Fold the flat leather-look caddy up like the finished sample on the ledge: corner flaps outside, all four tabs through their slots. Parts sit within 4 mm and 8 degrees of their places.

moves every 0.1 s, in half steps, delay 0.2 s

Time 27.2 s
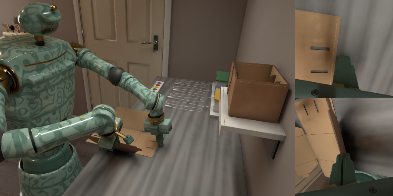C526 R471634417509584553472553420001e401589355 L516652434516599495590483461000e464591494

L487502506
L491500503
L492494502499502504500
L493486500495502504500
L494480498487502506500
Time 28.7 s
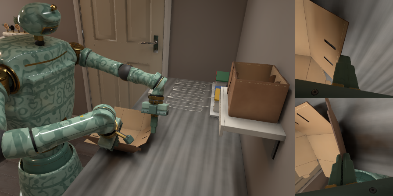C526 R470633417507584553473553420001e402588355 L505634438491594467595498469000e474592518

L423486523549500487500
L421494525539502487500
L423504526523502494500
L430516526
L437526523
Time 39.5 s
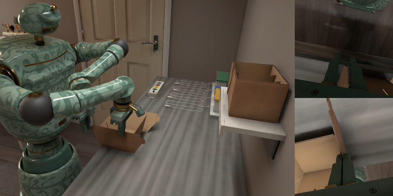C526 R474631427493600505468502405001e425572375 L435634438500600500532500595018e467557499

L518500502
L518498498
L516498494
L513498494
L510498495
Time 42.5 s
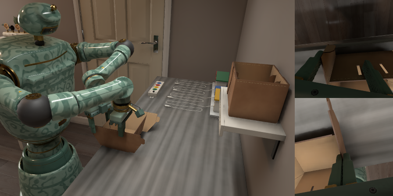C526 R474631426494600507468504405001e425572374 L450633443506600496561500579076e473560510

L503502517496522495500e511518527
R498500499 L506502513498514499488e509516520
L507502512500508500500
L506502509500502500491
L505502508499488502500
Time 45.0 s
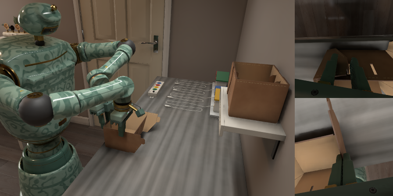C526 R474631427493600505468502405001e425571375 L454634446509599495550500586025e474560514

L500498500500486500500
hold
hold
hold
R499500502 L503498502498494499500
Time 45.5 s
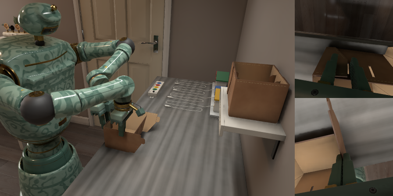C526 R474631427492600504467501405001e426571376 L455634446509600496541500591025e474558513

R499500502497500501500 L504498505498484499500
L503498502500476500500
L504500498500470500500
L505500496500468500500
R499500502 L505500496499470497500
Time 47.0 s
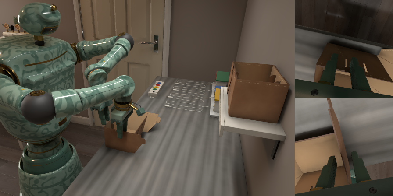C526 R474631427492600502468500405030e426571376 L454626446510599497530500596030e472552514

R501466498 L511484469499502497500
R505456496500500500485 L515490459499504497500
R524460485498500499500 L518496454499504497500
R547474468498500496500 L518502454499504497500
R571486453497500493500 L515508462
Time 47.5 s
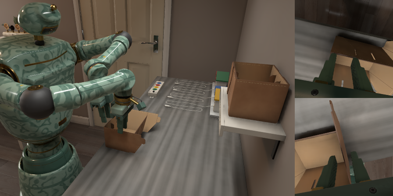C526 R476624426493600502468500405015e426567376 L457621439511599497531500595030e470550510

R582492444498500492500 L510510473499502497500
R578494446497502491500 L504506486
R563496455497502491500 L501502496
R538496475 L498500499498500499500
R513500492
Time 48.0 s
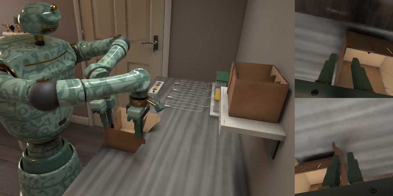C526 R494621414498600501467500406015e429564382 L460623432513599496533499594030e468553503

hold
L499498502
hold
hold
R499498502
R499496502
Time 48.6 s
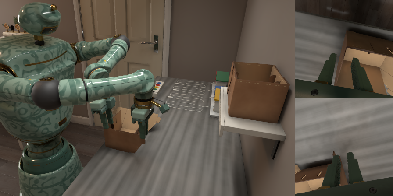C526 R498621412500600500467500406015e431564384 L460623432513599496533500594030e468553503

L499498502
R499498502
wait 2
L501512498
L502526497
L504534498
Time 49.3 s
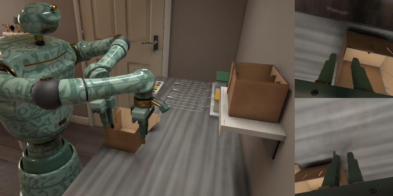C526 R498621412500600500467500406015e431564385 L460623432513599496533500594030e468553503

R500502500500500500503 L503530499
R499518497 L502522501
R499536494 L500514500
R498548496 L501506498
R501546503 L499502497500500500470
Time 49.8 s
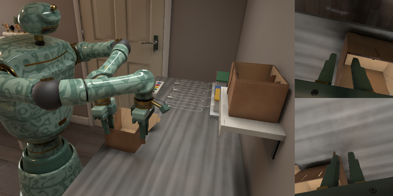C526 R498622412500600500467500406018e431565385 L461630431513599496533500594030e469558502

R503534514
R506516523
R505506525
R505500522
R501500520
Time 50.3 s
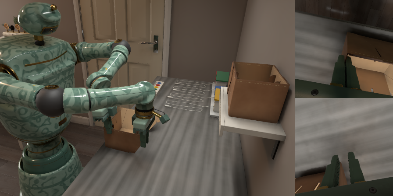C526 R498632414500600500467500406018e432571386 L461631431513599496533500594001e469559502

R495500518 L498498499500502500500
R489500517
R487498513
R485498509
R483498508
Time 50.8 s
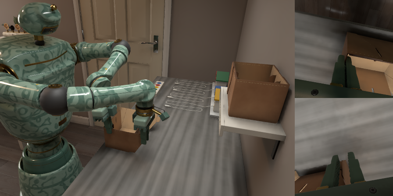C526 R498633419500600500467500406017e433571388 L461631431513599497533499594001e469558502

R484498506
R488498504
hold
R496500499
hold
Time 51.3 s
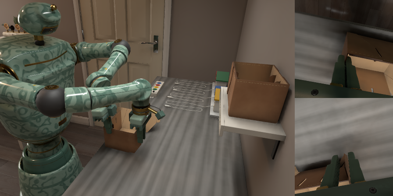C526 R495632421500600500467500406018e432571385 L461631431513599496533499594001e469558502

R497500501500500500482
R499498502
hold
hold
hold
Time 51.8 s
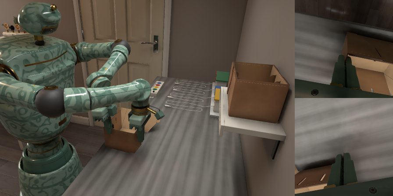C526 R494632420500600500467501406002e431571385 L461631431513599496533500594001e469559502

hold
R497500501499500502540
R497500501499500502540
R500498500497500501540
R500498500498500499535
hold
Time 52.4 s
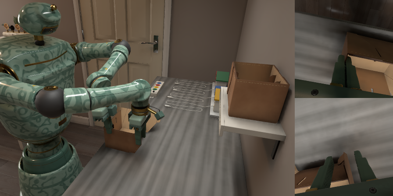C526 R494633420500600500467500406050e431571385 L461631431513599496533499594001e469559502

hold
R502498508501492506500
R506496520502476511500
R500496533501464513500
R485498538502460508500
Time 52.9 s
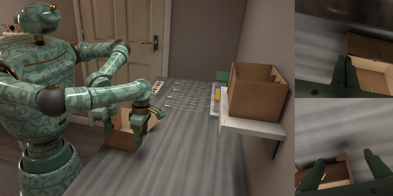C526 R495632422498600501471500404075e432571386 L461631431513599496533499594001e469559502

R475500534501466503500
R473500523500478500500
R481500514500488500500
R490498508500492500500
R497498508501488503500
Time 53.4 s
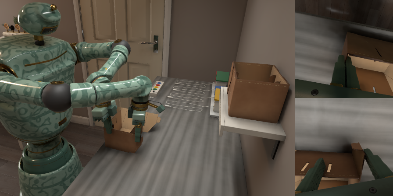C526 R490632429493600500498500400075e434569391 L461631431513599496533499594001e469559502

R504498512501478506500
R507498514498474506494
R505498515498480503500
R501498513499488502487
R500500512500494500500
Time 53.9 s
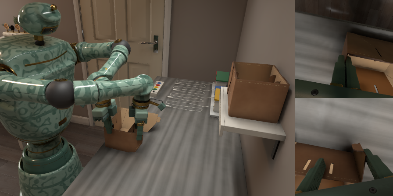C526 R491632432490599498514500401070e435569394 L461631431513599496533499594001e469558502

R498500511501504498490
R499500509501516498500
R498500506500532500491
R499500504502546501500
R499498502502540501496
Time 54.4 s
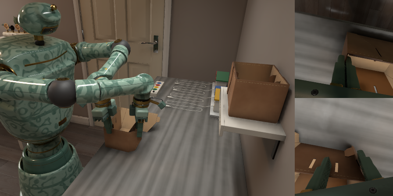C526 R491632434490599499510500401043e436569396 L461631431513599496533499594001e469558502

R497498501500520500500
hold
R499500502
hold
hold
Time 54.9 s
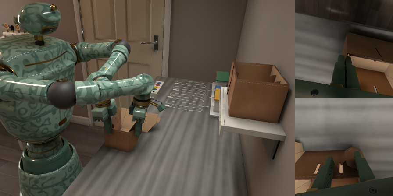C526 R491632435489599501488500401039e436570396 L461631431513599496533499594001e469558502

hold
R498500496500508500486
R496502495500514500500
R493502496501512498500
R492500497
R491500499500494500500
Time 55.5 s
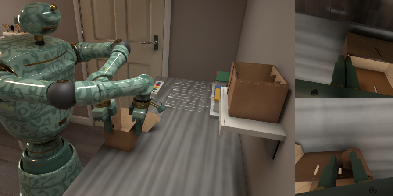C526 R491633434490599501482500402025e436570394 L461631431513599496533499594001e469559502

R491500503499486502500
R492498505499486502500
R492498505
R492498502502506501500
R494500498502516501500
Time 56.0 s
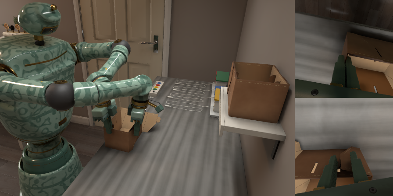C526 R489633434490599501488499401025e435570394 L461631431513599496533499594001e469559502

R496500499500520500500
R498500503500520500500
hold
R499498502500504500500
hold
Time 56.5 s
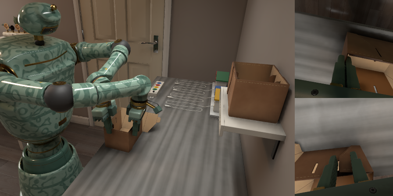C526 R488633434490599503475500403025e435571392 L461631431513599496533499594001e469559502

hold
R499498504500506500500
R497498508500516500500
R496500507500524500500
R494500501501530498500
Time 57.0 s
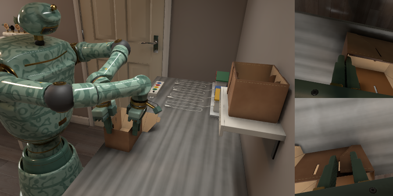C526 R488633435490599503470500405025e435571392 L461631431513599496533499594001e469558502

R493500500501532498500e495514485
R492498502502532501500
R492498502501520503500
R494498501501504503500
R499498502501482503500
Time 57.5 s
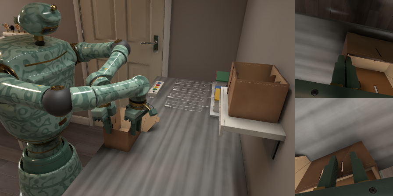C526 R488633435492600505448500415025e434573390 L461631431513599497533499594001e469558502

R506496502501466503500 L504500501499500497529
R506484502500472500500
R506468499500488500500
R501452498 L497498501500502500500
R498448499500498500500
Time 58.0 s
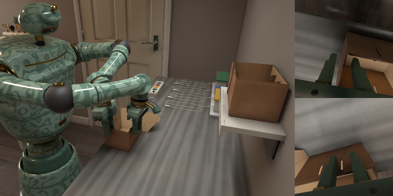C526 R489630435491599504463500407025e435570392 L461631431514599496533499595030e469558502

R499460490501480498500 L497492501
R500478481504462498500 L496480499
R500488474504452498500 L494462501
R497488472504448498500 L492450505500504500500
R494486470502442497500 L499456516499522502500
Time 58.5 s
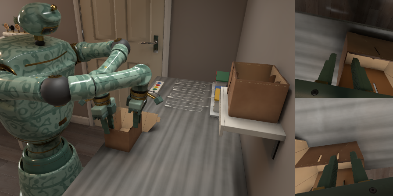C526 R489622431491600504485502401025e433564390 L461627431514599496533499594030e469556502

R489486469502436497500 L507468526499540502500
R486486467505430496500 L515482536499552504500
R482484465505424496500 L520486539499560502500
R474486464504418498500 L522488543497566501500
R467486466504410498500 L526490548496572499500e526546574
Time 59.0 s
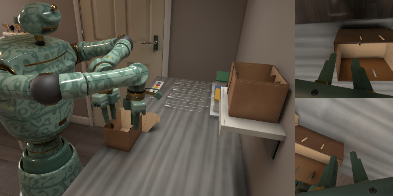C526 R487618424493600503538505407025e430560385 L463620437509599491560501580030e472555510

R460488469505406496500 L532494554494580498500
R455488473503404495500 L535498559492588497500
R451490480502406497500 L536502562490594493500
R448492488502404497500 L538504566488598490500
R449494498501406498500 L542506568484602487500
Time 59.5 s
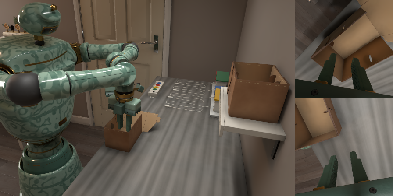C526 R478615415496600502594504466025e422556374 L471618450500598481598504520030e478567531

R452494504501410498500 L543508566481602485500
R456496512501416498500 L544512564479600481500
R459498519501420498500 L542514563477598480500
R466498523500426500500 L540514560475594479500e475558553
R471498526498430499500 L538516558475588476500
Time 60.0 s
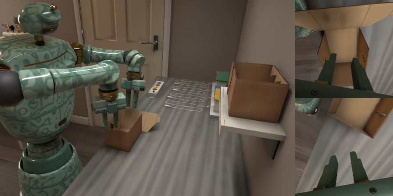C526 R465614416498600501589501545025e414552366 L482620467489594468575487436030e476583553

R480498527498438499500 L535518552475578476500
R482500527500444500500 L533518545476572477500
R487500527500448500500 L528522537478564479500
R491500525500454500500 L524524530479556481500
R495498516500472500500 L518528516479552481500
